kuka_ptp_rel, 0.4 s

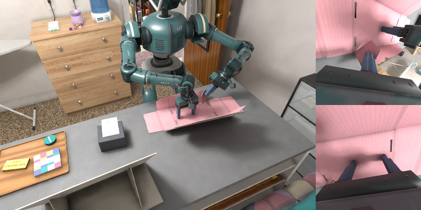R joints 80 13 -86 75 80 -89 57, 511 -26 15, 1 0 -100, 9 -100 0, 76. L joints 59 51 -59 106 100 -73 40, 438 125 67, -3 -61 -79, -10 -79 61, 0. Torso joints 357. Base. Camera 1260 -352 805, -73 17 -66, 25 97 -3

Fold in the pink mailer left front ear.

R: PTP_REL {A1 -0.01, A2 0.00, A3 0.01, A4 -0.06, A5 0.01, A6 0.02, A7 -0.06}
R: GRIP(76.0)
L: PTP_REL {A1 -4.30, A2 8.37, A3 3.72, A4 -1.25, A5 5.67, A6 1.30, A7 -4.22}
L: GRIP(0.4)
